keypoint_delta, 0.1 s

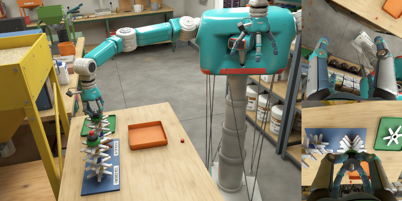R -286 536 962, 1 100 -1, 62 0 79, 31, tips 0 -20 122, 20 0 123, 0 25 123, -25 0 123. L 350 292 893, 0 100 0, -98 0 17, 126, tips 0 73 123, 73 0 123, 0 -73 123, -73 0 123. Base. Camera 1597, -4 46 89, 100 8 0

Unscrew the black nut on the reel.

R501499499502501505499501496t500499500m500500500r500500500 L500500500501500499501500499 B500500500
